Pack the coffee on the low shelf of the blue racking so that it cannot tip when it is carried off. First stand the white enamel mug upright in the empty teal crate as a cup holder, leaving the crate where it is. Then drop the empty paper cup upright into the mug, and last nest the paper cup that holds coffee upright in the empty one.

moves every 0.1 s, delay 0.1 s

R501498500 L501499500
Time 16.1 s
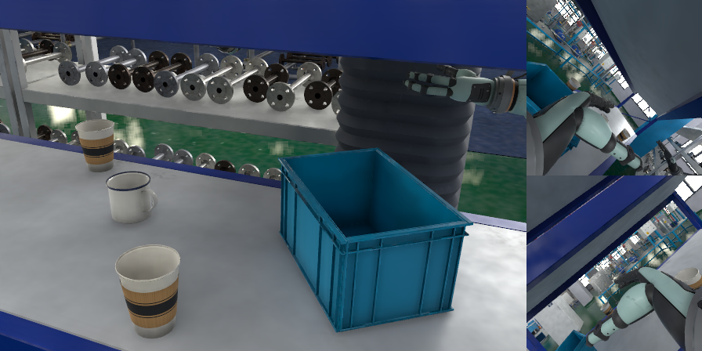C525 R476557570546496411411489455081t513490603i518589604m503590605e484496641 L573557484433487573574496567081t513510603i518411604m503411605e675533503

R498496495501500500500 L506498500498498499500
R493493487503501500500 L514498500496495496500
R488490479505502500500 L523498500493492494500
R485486472507503501500 L530497500491490492500
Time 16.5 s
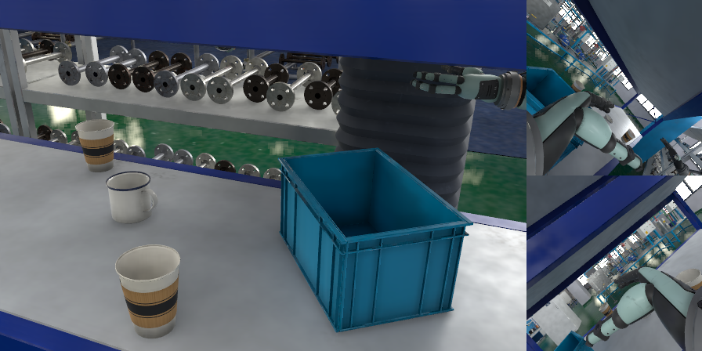C525 R473555565544500410411491456081t513490603i518589604m503590605e480493639 L579557484428495569569497572081t513510603i518411604m503411605e682530507

R483484468508504501500 L533496500490489491500
R481484467509504500500 L533495501490488490500
R480484467509504500500 L532495500491488490500
R481484467508504500500 L532495500492489489500
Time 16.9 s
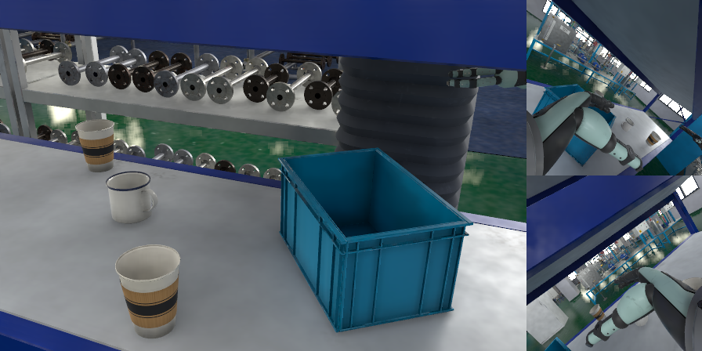C525 R464549551539512409408496460081t513490603i518589604m503590605e473484633 L593556484417517554554499584081t513510603i518411604m503411605e698521516

R483485470507504500500 L529495500493490490500
R486487475506503500500 L523495499494491492500
R491491484505502500500 L515496499496494494500
R497496493 L506498500
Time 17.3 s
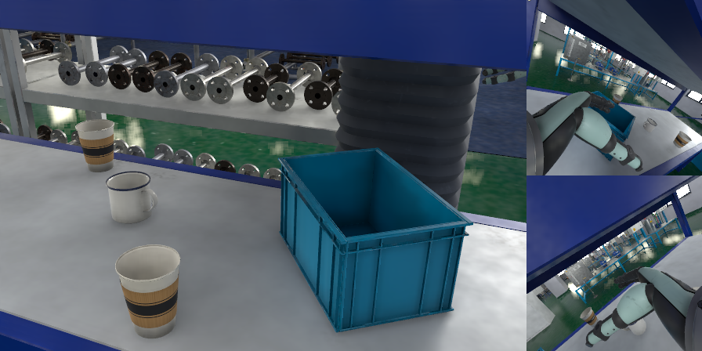C525 R458545540535520409407500464081t513490603i518589604m503590605e469478627 L603555483415533540543500590081t513510603i518411604m503411605e706511522

L501499500
R500499500
hold
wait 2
R500497500 L501498499
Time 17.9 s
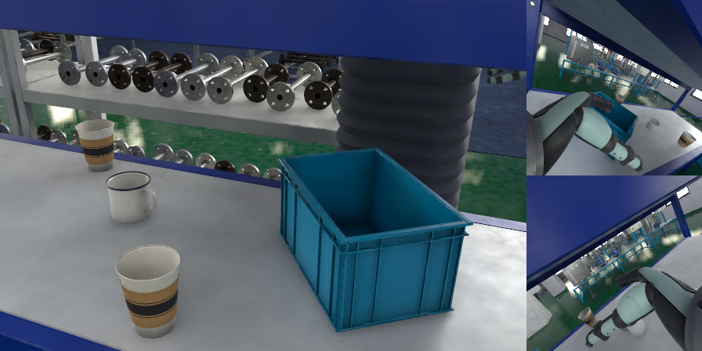C525 R458545539535521409407500464081t513490603i518589604m503590605e468478627 L603555483415533540542500591081t513510603i518411604m503411605e707511522

hold
hold
hold
R500501500 L500501500
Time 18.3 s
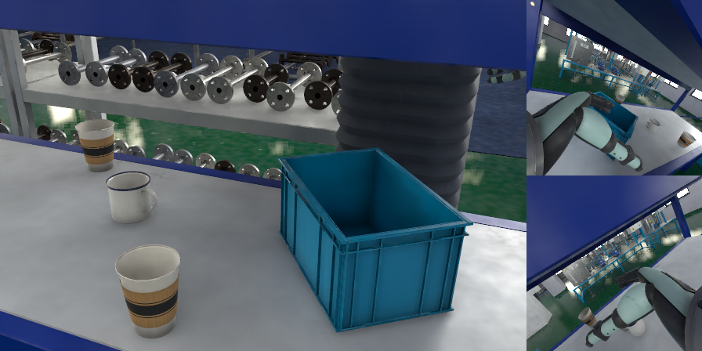C525 R458544539535521409407500464081t513490603i518589604m503590605e468477627 L603554483415533540542500591081t513510603i518411604m503411605e707511522

R500505500e500507500 L500505500e500505499
R501510500e499511499 L500511500e501508495
R501516499e499516498 L500516500e502512493
R500520499e499520498 L501520499e501516494
